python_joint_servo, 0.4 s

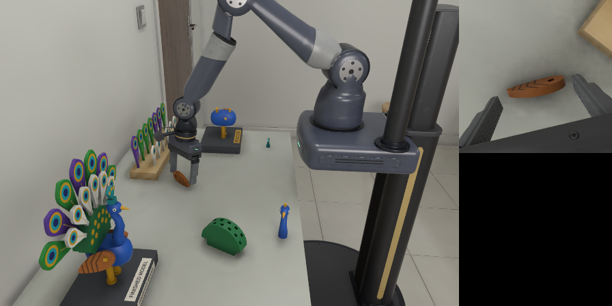R joints -7 64 86 13 25 -53, 533 77 792, 9 10 -99, 75 -66 0, 92. Torso joints 576. Base. Camera 297 1065 1392, 8 -88 -46, -100 -9 0
arm.servo_j([-0.119, 1.111, 1.508, 0.218, 0.430, -0.930])
arm.gripper.move(0.092)
torso.move(0.576)
base.move(0.000, 0.000, 0.000)

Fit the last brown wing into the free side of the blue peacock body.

arm.servo_j([-0.124, 1.157, 1.484, 0.229, 0.406, -0.937])
